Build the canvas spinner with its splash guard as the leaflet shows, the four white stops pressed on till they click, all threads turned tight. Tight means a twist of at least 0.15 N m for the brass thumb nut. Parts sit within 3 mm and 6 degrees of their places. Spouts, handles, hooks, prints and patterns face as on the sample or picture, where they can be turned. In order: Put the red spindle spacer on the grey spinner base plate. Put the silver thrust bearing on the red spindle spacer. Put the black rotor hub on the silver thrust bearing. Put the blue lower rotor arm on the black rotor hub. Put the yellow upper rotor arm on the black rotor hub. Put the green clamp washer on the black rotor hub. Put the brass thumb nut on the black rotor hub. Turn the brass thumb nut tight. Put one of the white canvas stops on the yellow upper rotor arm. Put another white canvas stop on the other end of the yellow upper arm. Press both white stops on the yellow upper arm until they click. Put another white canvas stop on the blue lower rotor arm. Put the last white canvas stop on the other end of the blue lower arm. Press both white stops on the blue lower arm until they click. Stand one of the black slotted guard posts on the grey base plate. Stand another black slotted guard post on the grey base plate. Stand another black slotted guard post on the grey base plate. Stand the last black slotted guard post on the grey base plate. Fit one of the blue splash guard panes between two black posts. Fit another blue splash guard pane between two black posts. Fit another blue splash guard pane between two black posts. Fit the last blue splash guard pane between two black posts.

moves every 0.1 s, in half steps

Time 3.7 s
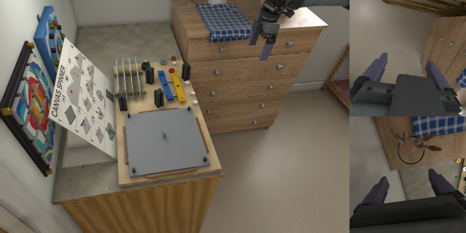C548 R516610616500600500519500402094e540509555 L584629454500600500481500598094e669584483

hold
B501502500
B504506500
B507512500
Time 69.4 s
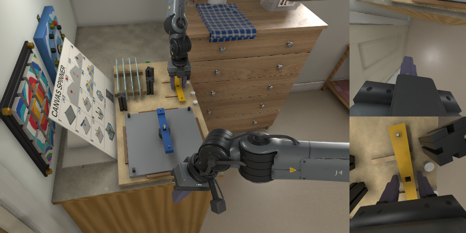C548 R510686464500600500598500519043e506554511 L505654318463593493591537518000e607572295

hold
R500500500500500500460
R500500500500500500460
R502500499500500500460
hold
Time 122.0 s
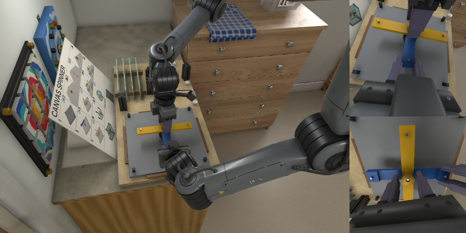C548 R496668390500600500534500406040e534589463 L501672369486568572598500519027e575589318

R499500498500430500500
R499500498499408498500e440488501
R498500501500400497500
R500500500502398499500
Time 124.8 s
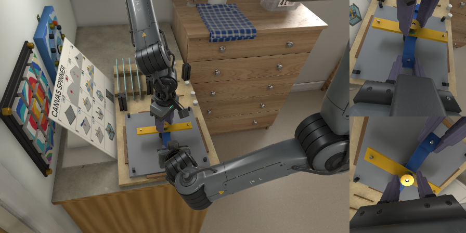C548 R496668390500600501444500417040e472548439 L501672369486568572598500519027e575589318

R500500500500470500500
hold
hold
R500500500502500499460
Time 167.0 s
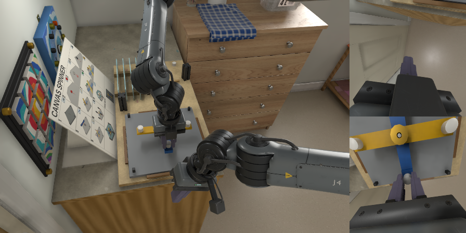C548 R500666369500600500598500519019e489569437 L505654318463593493591538518000e601569285

R500510500
R500510500
R500508500
R502506499
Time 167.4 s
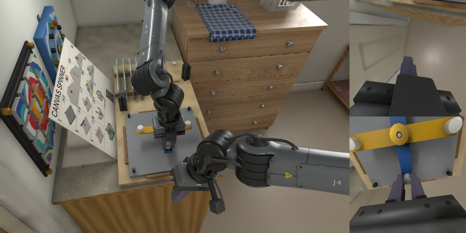C548 R500669369500600500598500519019e490569437 L505654318463593493591538518000e601569285

hold
R501500502
hold
hold
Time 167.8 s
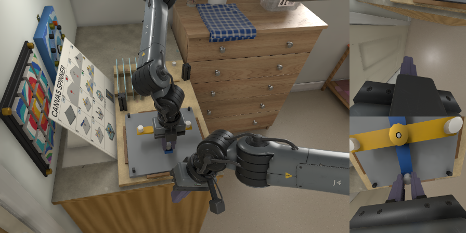C548 R500669369500600500598500519019e490569437 L505654318463593493591538518000e601569285

R500500500500500500513
hold
hold
hold
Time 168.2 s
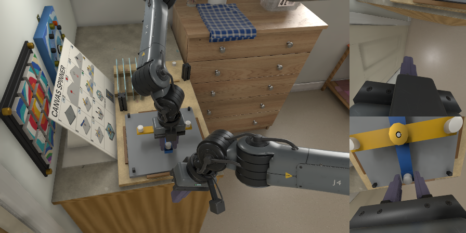C548 R500669369500600500598500519032e490569437 L505654318463593493591538518000e601569285

hold
hold
R500488500
R500472500
R500452503
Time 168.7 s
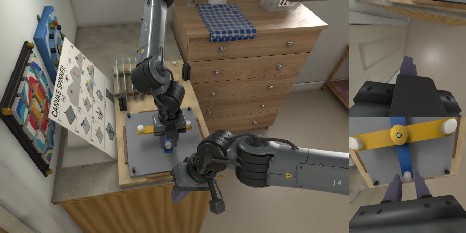C548 R500664369500600500598500519032e489569438 L505654318463593493591538518000e601569285

R499438508
R499438523e476482525
R501446536e462468529
R502462555e456460538
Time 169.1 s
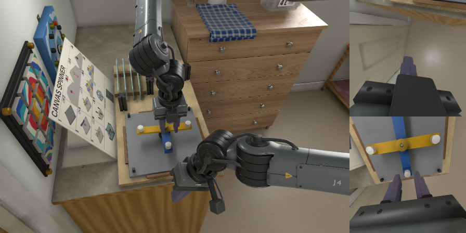C548 R500652375500600499598500519032e484565443 L505654318463593493591538518000e601569285

R504478571e459460553
R506498591e475474576
R505510601e494486595
R504516607e505490604
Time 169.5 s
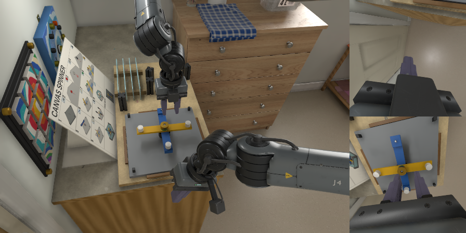C548 R501651395500600500598500519032e478559459 L505654318463593493591538518000e601569285

R504518607e512486607
R506518606e518482605
R506516606e522476604
R504516607e528470602
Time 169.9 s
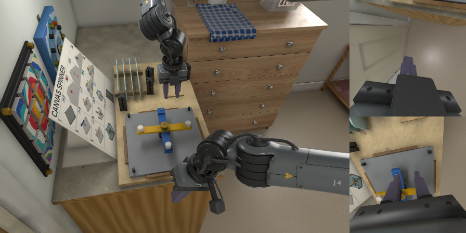C548 R502655416500600500598500519032e482555482 L505654318463593493591538518000e601569285

R506518609500500500503e534464601
R504518607
R505516604
R505516604
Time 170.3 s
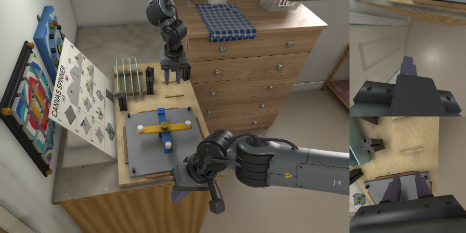C548 R503659443500600500598500519035e490546503 L505654318463593493591538518000e601569285

R506516609
R506516609
R504516607e544456555
R503516605e539458546
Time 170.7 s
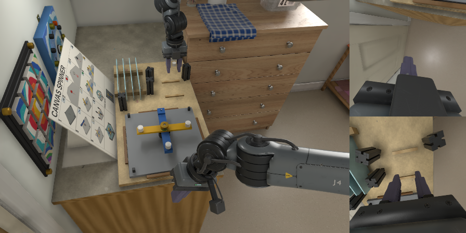C548 R504663467500600500598500519035e501537518 L505654318463593493591538518000e601569285

R503516605
R506518606
R506518606
R505516604
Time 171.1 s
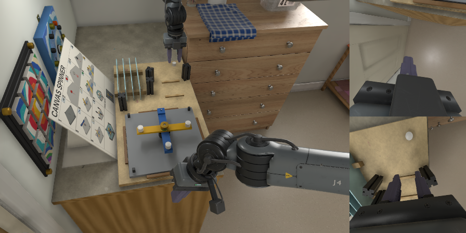C548 R505667490500600500598500519035e510530526 L505654318463593493591538518000e601569285

R504516600
R503520581
R503526559
R502538538
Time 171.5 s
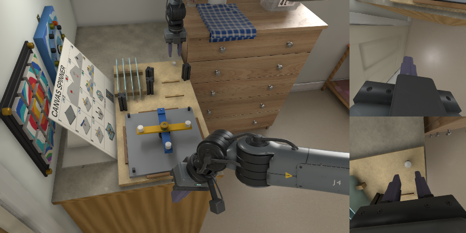C548 R505672507500600500598500519035e513528528 L505654318463593493591538518000e601569285

R502546523e479534481
R500542510
R498532504
R501518502
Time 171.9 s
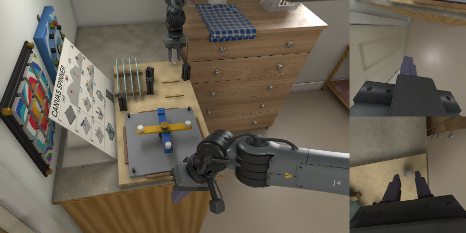C548 R505680509500600500598500519035e510535524 L505654318463593493591538518000e601569285

hold
hold
hold
R500506500500502500500
R501514502
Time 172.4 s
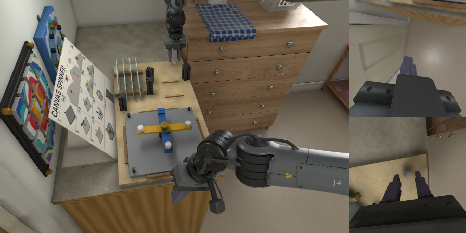C548 R505681509500600500598500519035e510537523 L505654318463593493591538518000e601569285

R501522502
R500526500
R499524498
R499518498
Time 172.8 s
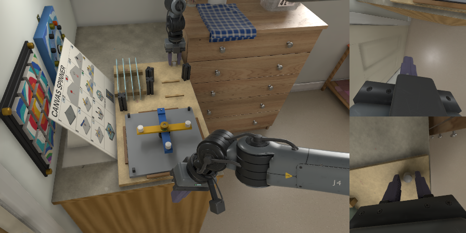C548 R505686509500600500598500518035e509541520 L505654318463593493591538518000e601569285

hold
hold
R500500500500500500465
hold
hold
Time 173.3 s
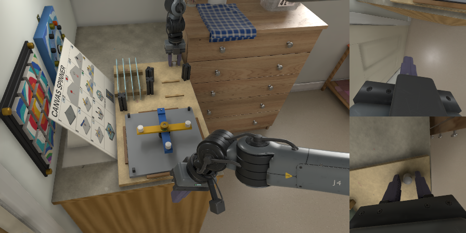C548 R505687509500600500598500518035e508542520 L505654318463593493591538518000e601569285

hold
hold
hold
hold
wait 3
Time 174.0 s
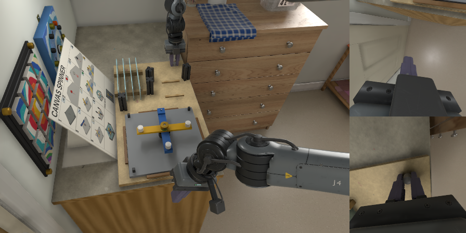C548 R505687509500600500598500518019e508542520 L505654318463593493591538518000e601569285

R500486500 L498500511500500497500
R500470500 L498500526501500494500
R498452494 L496500549502500489500
R497444478 L492500569502500486500
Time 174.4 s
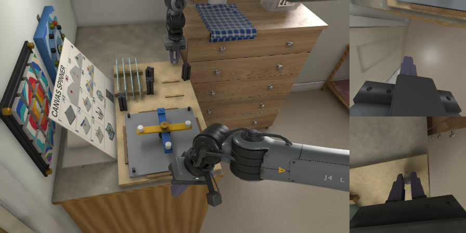C548 R505681508500600500598500518019e510537523 L504654323467594494593533518000e599573288

R492450457 L491498587505500482500
R490462434 L492498596504500478500
R489470412 L493498598504500478500
R486474400e471506484 L490496597502500479500
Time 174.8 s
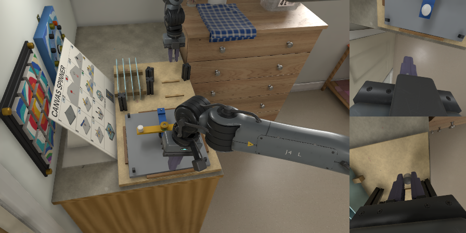C548 R504672497500600500598500518019e510532525 L503654341480598496596520519000e591583305

R487476394 L492496596502500479500
R484476394 L491498592505500479500
R487476394 L495510577505500482500
R487476394 L498522556502500486500
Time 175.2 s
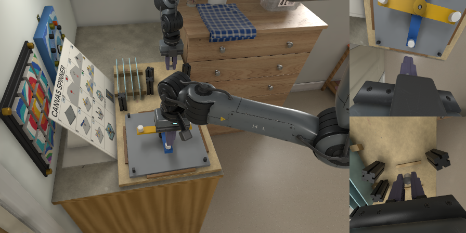C548 R500666471500600500598500518019e502536519 L501654364497600499598503519000e581589322

R484476391 L497534531
R486476393e449530445 L498544518
R487476394e446530438 L499540506
R485474396e449530431 L498528501
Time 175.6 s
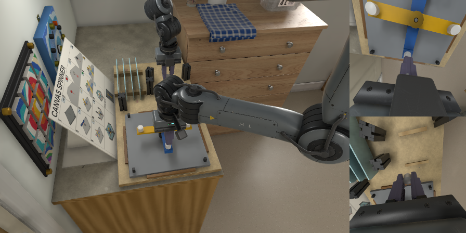C548 R497660447500600500598500518019e492543508 L500662369500600500598500519000e576590324

R487476394e451532424 L500514500
R485476396e454530417
R486478400e458526417
R488482406
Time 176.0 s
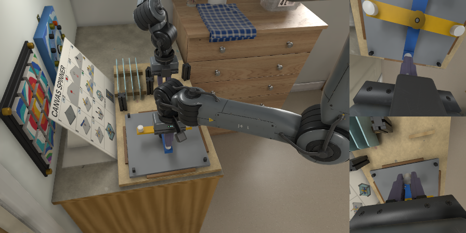C548 R494655424500600500598500518019e482549490 L500664369500600500598500519000e576590323

R489498422
R492516444
R497538468
R500550486
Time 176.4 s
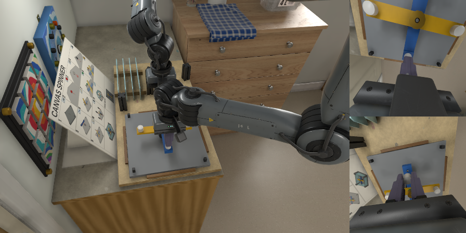C548 R492658411500600500598500518019e479554477 L500664369500600500598500519000e576590323

R499544496
R500532500
R500518500 L500500500
hold
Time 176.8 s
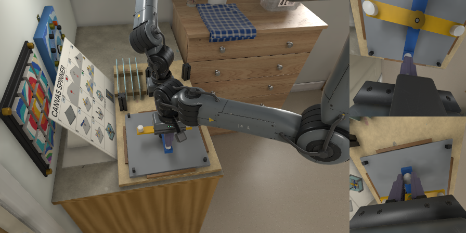C548 R493666411500600500598500518019e481558475 L500664369500600500598500519000e576590323

R498500501
hold
hold
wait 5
R500502500
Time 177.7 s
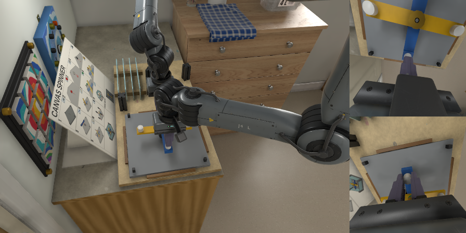C548 R492666411500600500598500518019e481558475 L500664369500600500598500519000e576590323

R500506500
R502508499
R502508499
R500508500
